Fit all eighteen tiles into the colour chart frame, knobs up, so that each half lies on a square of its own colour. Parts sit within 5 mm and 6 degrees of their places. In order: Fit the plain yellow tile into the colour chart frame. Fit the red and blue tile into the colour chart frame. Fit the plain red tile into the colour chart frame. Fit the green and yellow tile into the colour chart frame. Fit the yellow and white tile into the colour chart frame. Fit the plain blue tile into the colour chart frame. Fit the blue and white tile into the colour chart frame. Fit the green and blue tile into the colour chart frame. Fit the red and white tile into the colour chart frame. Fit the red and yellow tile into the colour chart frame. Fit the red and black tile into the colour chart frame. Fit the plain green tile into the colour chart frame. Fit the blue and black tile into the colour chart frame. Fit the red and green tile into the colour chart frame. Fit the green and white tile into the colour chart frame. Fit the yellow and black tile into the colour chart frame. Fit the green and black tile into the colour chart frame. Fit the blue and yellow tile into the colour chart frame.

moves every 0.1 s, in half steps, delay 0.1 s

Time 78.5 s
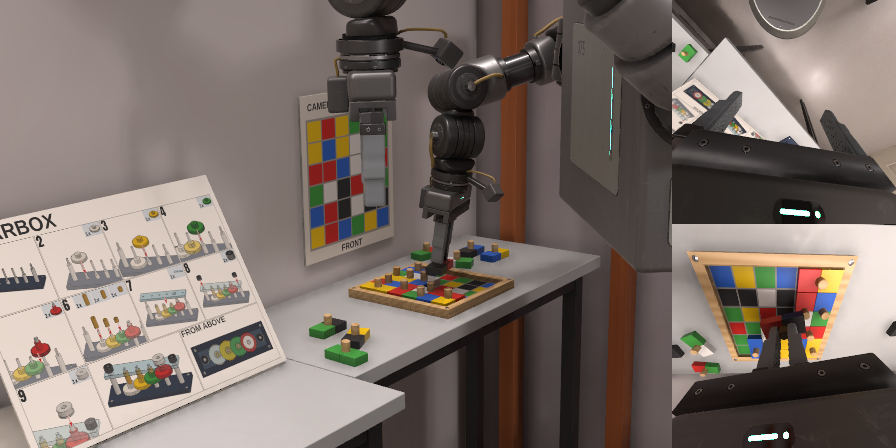C513 R542618672487599508452500412012e604530687 L509555513500600500500500400110e515465453

R503522510502520499500
R502532504
R500528500
R500516500
hold
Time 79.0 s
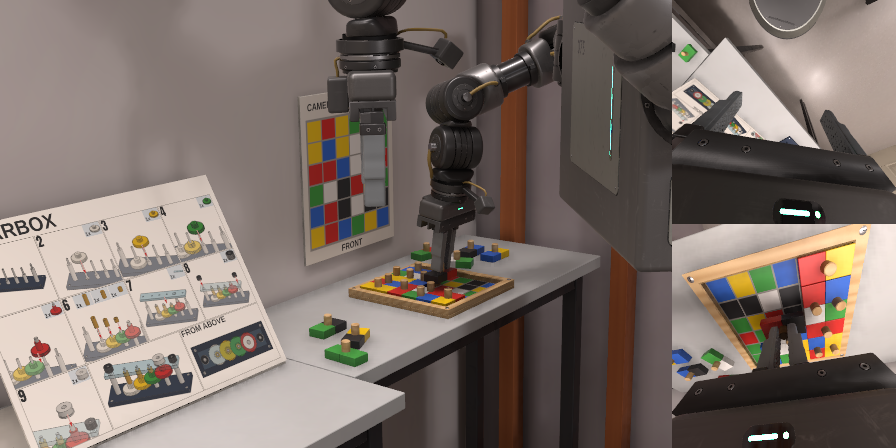C513 R542623675488599511436501423012e602530688 L509555513500600500500500400110e515465453

R502500499498500501500
hold
hold
R496512497
R495524498500502500500
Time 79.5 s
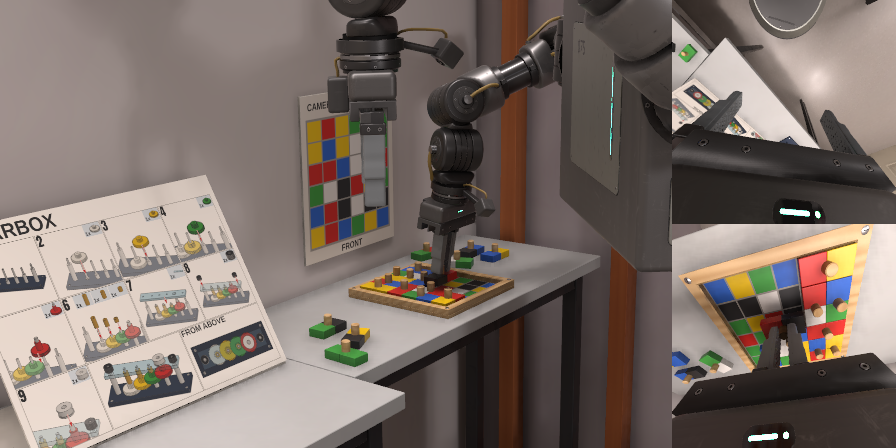C513 R543624675488599510436500423012e602530688 L510555513500600500500500400110e515465453

R495524498
R497516499500500500510
R500506500500500500508
R502502499
hold
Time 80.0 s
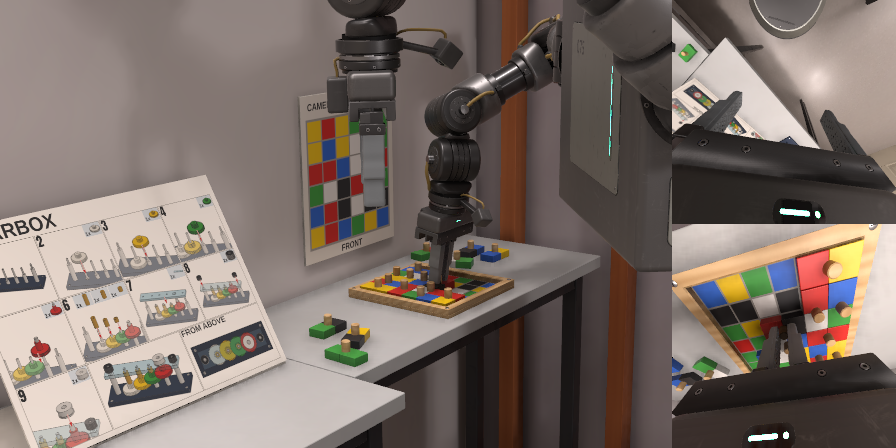C513 R542628674488599510436500423012e599530688 L509555513500600500500500400110e515465453

R500496500
R500480500
R498462496500498500508
R491462482500490500500
R480474463499480498500
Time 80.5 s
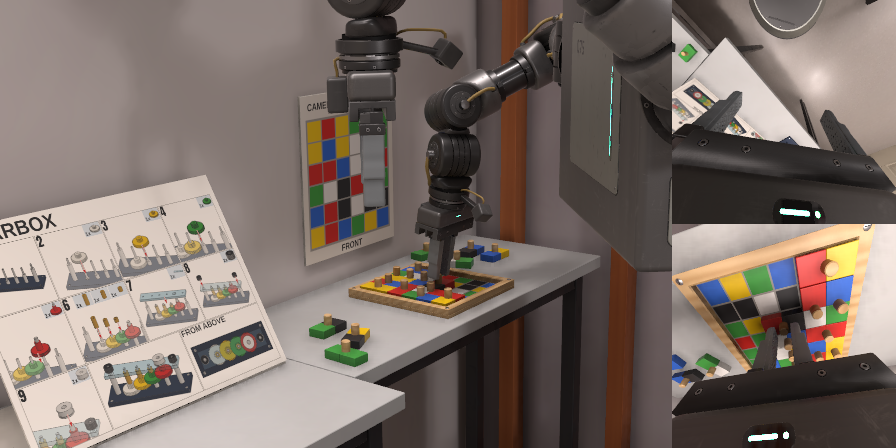C513 R542625674488599510436500423025e600529688 L509555513500600500500500400110e515465453

R463488436498464496500
R450494411497450495500
R439496390497438495500
R434496377498430492500
R433496370498428492500e331494477
